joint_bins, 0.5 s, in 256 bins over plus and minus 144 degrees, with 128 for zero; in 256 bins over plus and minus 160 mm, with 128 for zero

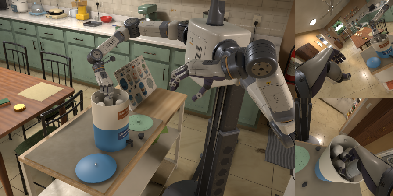R joints 84 50 -104 84 128 -65 -88, 515 -221 1091, 0 0 -100, -30 95 1, 11, tips 15 28 124, 15 66 125, 6 43 74, -10 40 66, -22 39 60. L joints -1 70 52 108 115 -89 -24, 395 429 1431, 30 -28 -91, -66 63 -41, 50, tips 15 -14 125, 21 -79 125, 4 -79 125, -13 -80 121, -27 -82 110. Torso joints 919. Base. Camera 722 1020 1776, -29 -82 -49, -95 32 3

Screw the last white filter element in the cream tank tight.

134 135 118 142 116 155 166 0 129 132 127 129 124 127 128 129 126 128 128 127 129 128 127 128 129 127 127 128 129 128 132 128 128 128 128 128 128 128 128 128 128 128 128 128 128 128 125 128 128 128
